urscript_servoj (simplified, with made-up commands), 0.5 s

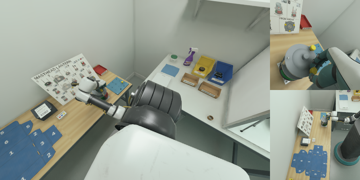R joints 11 7 103 -28 -100 63, 426 -365 972, 1 1 -100, 31 -95 -1, 13, tips 15 32 124, 24 59 125, 5 61 125, -10 41 57, -22 41 51. Torso joints 460. Base. Head -69 54. Camera 18 -71 1553, 22 -55 -81, -93 -37 0
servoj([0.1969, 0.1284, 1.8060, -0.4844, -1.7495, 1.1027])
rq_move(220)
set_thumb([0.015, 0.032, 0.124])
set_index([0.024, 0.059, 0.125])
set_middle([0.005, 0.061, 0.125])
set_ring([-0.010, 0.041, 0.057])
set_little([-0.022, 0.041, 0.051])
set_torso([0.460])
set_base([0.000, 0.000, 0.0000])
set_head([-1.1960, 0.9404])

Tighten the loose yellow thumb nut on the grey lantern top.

servoj([0.3099, 0.0822, 1.6386, -0.6145, -1.9254, 1.4088])
rq_move(255)
set_thumb([0.017, 0.049, 0.118])
set_index([0.022, 0.052, 0.122])
set_middle([0.006, 0.051, 0.120])
set_ring([-0.011, 0.043, 0.056])
set_little([-0.021, 0.042, 0.051])
set_head([-1.1948, 0.9396])
